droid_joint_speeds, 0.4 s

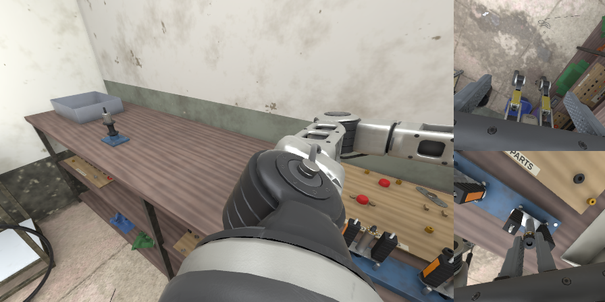R joints 110 110 62 105 94 101 -151, -313 -359 128, 0 0 -100, -88 -47 0, 18. L joints 136 21 -114 76 -48 97 -132, 452 109 357, 0 0 -100, 0 -100 0, 110. Torso joints 412. Base. Head -74 32. Camera 64 -86 458, 23 -82 -52, -96 -27 0

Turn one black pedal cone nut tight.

[-0.05, -0.02, 0.04, 0.02, -0.02, -0.01, 2.04, 0.90, 0.00, -0.01, 0.00, -0.02, 0.00, 0.01, -0.01, 0.00, -0.005, 0.000, 0.000, 0.000, 0.00, 0.00]
